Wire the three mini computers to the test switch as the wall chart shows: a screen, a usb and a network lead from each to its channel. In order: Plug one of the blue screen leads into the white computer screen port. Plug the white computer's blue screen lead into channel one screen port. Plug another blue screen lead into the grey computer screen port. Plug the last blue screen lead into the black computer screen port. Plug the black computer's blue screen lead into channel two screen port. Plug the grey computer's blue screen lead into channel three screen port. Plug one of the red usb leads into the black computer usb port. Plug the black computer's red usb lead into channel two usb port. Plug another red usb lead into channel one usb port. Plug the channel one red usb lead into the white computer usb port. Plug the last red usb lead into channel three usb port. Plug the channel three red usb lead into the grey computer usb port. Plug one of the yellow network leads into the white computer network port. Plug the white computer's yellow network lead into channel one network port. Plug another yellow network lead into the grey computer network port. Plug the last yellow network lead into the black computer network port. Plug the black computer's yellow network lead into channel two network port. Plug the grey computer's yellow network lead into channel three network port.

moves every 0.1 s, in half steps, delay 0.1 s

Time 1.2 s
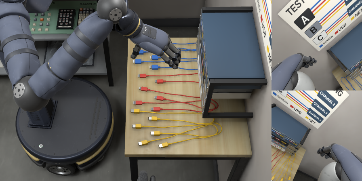C557 R507729427500600500599500489096t515488623i521606624m504606625r487607622l472604602e425726396 L543727534500600500401500511096t515512623i521394624m504394625r487393622l472396602e492716603

hold
B500500495
B501500482
R499500498 L499500498 B501500464
R497500495 L499500494 B501500448
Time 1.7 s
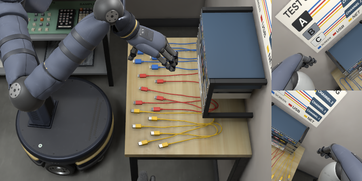C557 R500729420500600500598500482096t515488623i521606624m504606625r487607622l472604602e418726394 L543727524500600500402500518096t515512623i521394624m504394625r487393622l472396602e496716598

L497498490 B502500438
R494500494 B502500434
B502500435
B502500442
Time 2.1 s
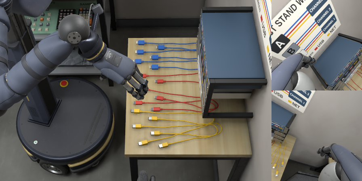C557 R479729401500600500594500465096t515488623i521606624m504606625r487607622l472604602e392726391 L540727495500600500406500535096t515512623i521394624m504394625r487393622l472396602e507716576

R501498504 B502500454
B501500469
R503500503
R504500504 L503502506
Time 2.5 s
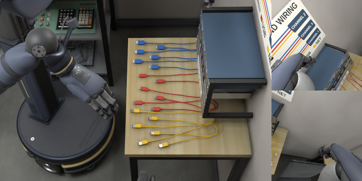C557 R465729392500600500590500456096t515488623i521606624m504606625r487607622l472604602e378726391 L536727480500600500410500544096t515512623i521394624m504394625r487393622l472396602e511716563

hold
hold
hold
R499500499
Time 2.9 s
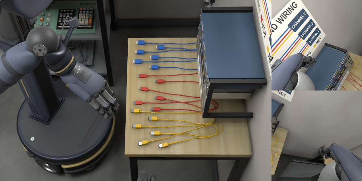C557 R467729393500600500590500457096t515488623i521606624m504606625r487607622l472604602e379726391 L536727482500600500410500543096t515512623i521394624m504394625r487393622l472396602e511716564

hold
hold
hold
hold
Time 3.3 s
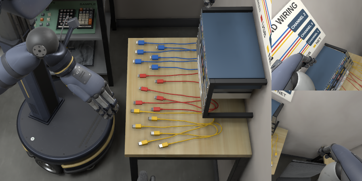C557 R467729393500600500590500457096t515488623i521606624m504606625r487607622l472604602e379726391 L536727482500600500410500543096t515512623i521394624m504394625r487393622l472396602e511716564

R500506500 L500506500
R499516499e500516500 L500514500e500516500
R499526499e503528500 L500526500e500528500
R500536500e503538500 L500536500e500536500
